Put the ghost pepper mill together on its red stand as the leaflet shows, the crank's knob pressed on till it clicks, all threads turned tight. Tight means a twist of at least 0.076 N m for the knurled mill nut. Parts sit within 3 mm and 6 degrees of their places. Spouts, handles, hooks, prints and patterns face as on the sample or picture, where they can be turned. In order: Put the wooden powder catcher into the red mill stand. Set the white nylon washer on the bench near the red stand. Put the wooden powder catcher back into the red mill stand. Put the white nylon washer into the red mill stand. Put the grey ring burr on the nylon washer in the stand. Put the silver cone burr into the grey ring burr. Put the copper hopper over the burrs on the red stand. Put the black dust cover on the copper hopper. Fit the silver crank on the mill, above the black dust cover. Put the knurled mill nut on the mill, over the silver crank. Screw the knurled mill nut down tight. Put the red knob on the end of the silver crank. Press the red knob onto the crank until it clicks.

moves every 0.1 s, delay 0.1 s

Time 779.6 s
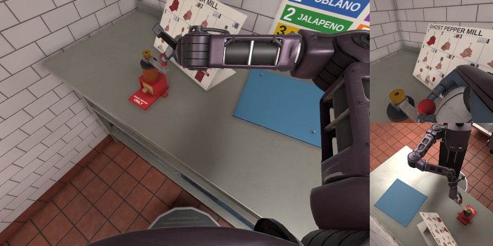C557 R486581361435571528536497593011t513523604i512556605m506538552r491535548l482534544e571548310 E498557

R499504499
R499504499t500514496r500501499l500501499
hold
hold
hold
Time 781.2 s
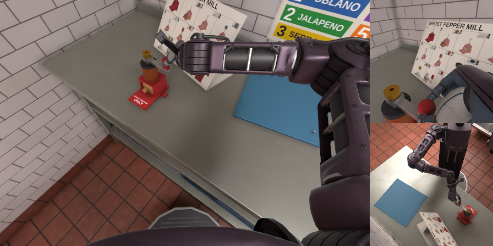C557 R487585362435571528536497593011t512523604i513556605m506538552r492536547l482535543e571551310 E498557

hold
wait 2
Rt501507498i501493498
R498499499t499500500i500499500
R498497499t500498500i500502500
R498495498499500500500t500496500i500504500
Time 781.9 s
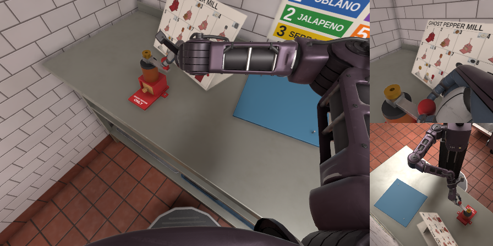C557 R486585362435571528536497593012t512522604i512557605m506538552r492536547l482535543e571551310 E498557

R498491495498500501500t500492500i500507500m500499502r500500501l500500501
R497489492498500501500t501493500i500507500m500500505r500497503l501498502e502488499
R496491489i500504500m500500505r500498505l500498504e499489500
R495496487499500500500t501498500m500500505r500499503l500499503e500496500
R495502489m500500505r500500502l500500502
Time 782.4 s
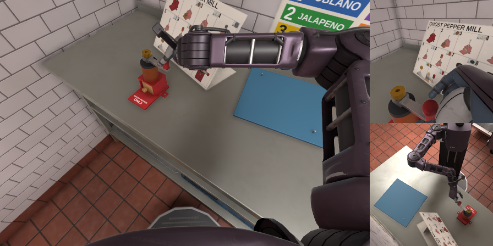C557 R485581359435571526536499593024t512515604i512564605m506538557r492533551l482533546e571547310 E498557

R496507493m500499504r500500502l500501503
R498510497
R498513498m499499502
R498516499r500500502
R498518500i498498500
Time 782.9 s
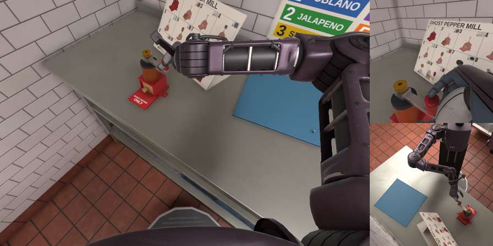C557 R485583357434570527536498593024t512514604i514565605m505536562r492534553l482534549e570549311 E498557

R497519501i498498500r500500502
R497519501l501499501
hold
Ri495497501
Ri494496501
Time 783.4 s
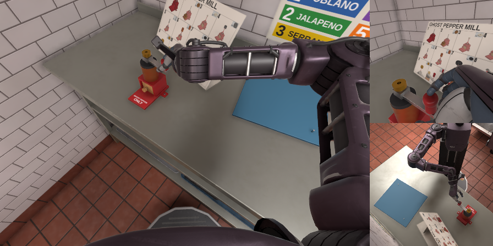C557 R485584357434570529537496593024t512514604i517566605m505536563r492533555l482533550e570551311 E498557

Ri493496501
hold
R496518503i493496500
R496520503
R496522502i493496499
R496523502i493496499
Ri492496499
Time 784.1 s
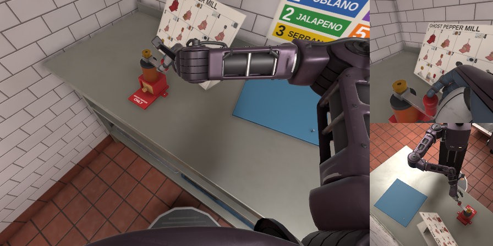C557 R485583358434569530537495593024t512514604i516565606m505536563r492533555l482533550e570551312 E498557

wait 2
R497520502i492496499
R497517502
R497510502i491496499
R497504501i491496499
R499499502
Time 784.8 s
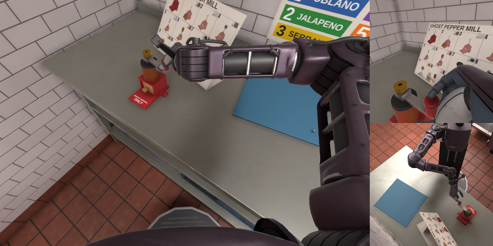C557 R485583357434570529536496593023t512514604i513564605m505536563r492533555l482533550e571550311 E498557

R501495504e502490499
R503496509i494497499e502490499
R504499512
R504506510i499501499
R502511507i501501499
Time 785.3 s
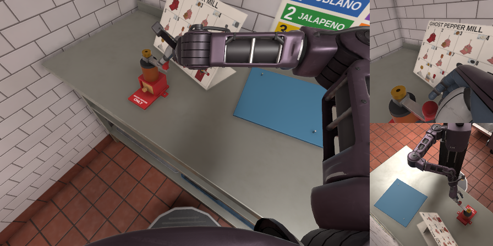C557 R486581360435571526536500593022t512514604i511563606m505536562r492533555l482533550e571547310 E498557

R500510504i501501500
R499508501
hold
hold
hold
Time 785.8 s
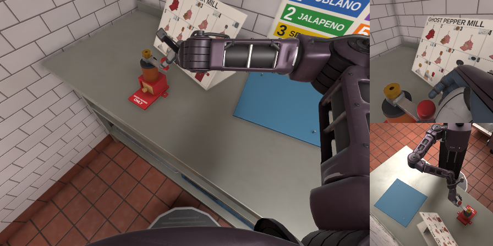C557 R487585362435571525536500593023t512514604i512564605m505536562r492533555l482533550e571550310 E498557

Rt500505500i500495500
hold
Ri500494500
Rt500504500i500494500
Rt500504500i500494500
Ri500494500
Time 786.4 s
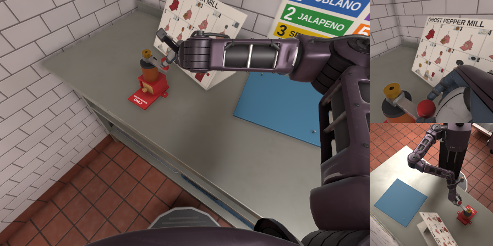C557 R487585362435571525536500593016t512519604i513558606m505536562r492533555l482533550e571550310 E498557

Rt500499500
Rt501506499i501493498m500501499
Rt501513497i502487496m501500498r500500498l500500498
R499500499t502519495i503483494m501500497
R499499499r500500497
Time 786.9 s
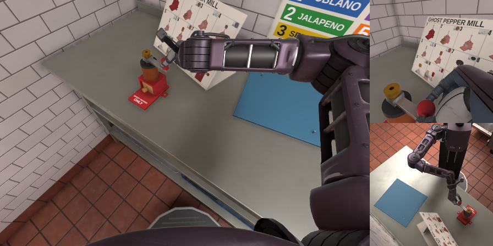C557 R487585362435571525536500593012t513520604i513554605m505536561r492533554l482533549e571550310 E498557

R500497500t502519495i503482494m500500497l501500498
R500495500t501519495m500500497r500500498
R499493500r500500498l501500498
R499494500i502482493m500500497r500500498l500500498
hold
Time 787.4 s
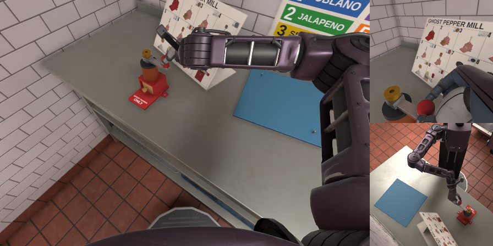C557 R487583363435571525536500593011t512522604i514554606m506536557r492533551l483533546e571549310 E498557

Rm500500497r500500498l500500498
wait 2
R499500498t503518494m500501499r500501499l500501499
R499502498
R499504498
R499505499
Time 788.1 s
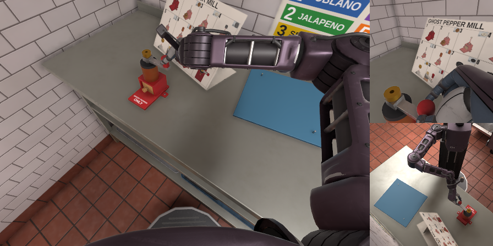C557 R487584363435571525536500593011t513522604i514554606m506537553r492534549l482534544e571549310 E498557

Rm500501499r499501499l500501499
R499501499
hold
hold
Rt501509498i500491497
R499499499t499500500i500499500
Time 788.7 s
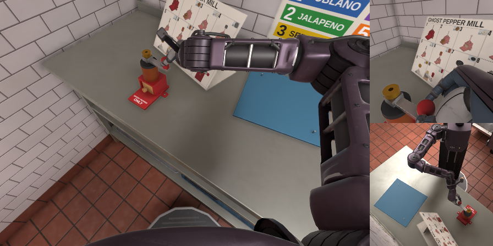C557 R487585363435571525536500593012t513521604i514554606m506538552r491535548l482535543e571550310 E498557

R499498499t500498500i500502500
R500496499t500496500i501504500
R503491497t501492500i501510500m500499503r500500502l500500501
R507486496i500509500m500498506l501498503
R515480493t500497500i499506500m500499507r500499505l500499503e516486492
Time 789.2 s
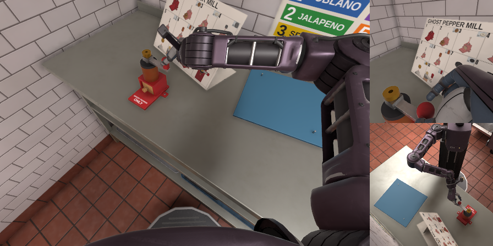C557 R488583362435571525536500593021t513515604i514561606m506538554r491535548l482535543e572549309 E498557

R523477490m500499506r500499503l501498504e524482487
R531476486m500500504l500499504
R536478485r500500502
R535482485m499500502
R529486487l500500501
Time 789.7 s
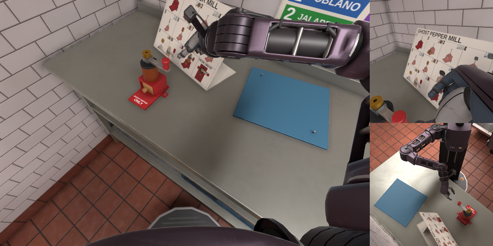C557 R503572357435571526536500593024t513514604i513564606m506536561r491534553l482533549e585543302 E498557

R519491491r500500502
R511495495
R505498497r500500502l501500501
hold
hold
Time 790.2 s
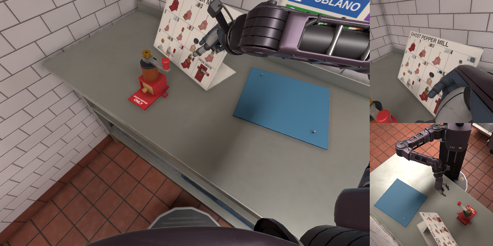C557 R511568353435571525536500593024t513514604i513564606m505536562r491534555l482533550e593541294 E498557

hold
hold
hold
hold
hold
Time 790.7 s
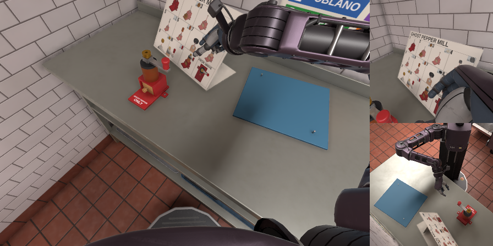C557 R511568353435571525536500593024t513514604i513564606m505536562r491534556l482533550e594541294 E498557

hold
hold
hold
hold
hold
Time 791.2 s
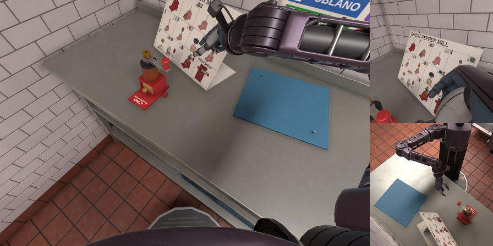C557 R511568353435571525536500593024t513514604i513564606m505536562r491534556l482533550e593541294 E498557

done
